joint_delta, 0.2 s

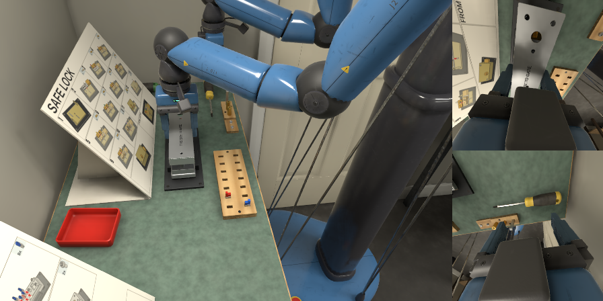R joints 24 -12 119 0 -107 -24, 330 -326 114, 0 0 -100, 0 -100 0, 94. L joints -37 16 82 0 -97 -53, 442 -58 84, 0 0 -100, -100 0 0, 58. Torso joints 828. Base. Camera 419 570 575, -11 -74 -67, -99 13 2

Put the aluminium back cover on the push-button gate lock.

L500500495500505500490 B500500500
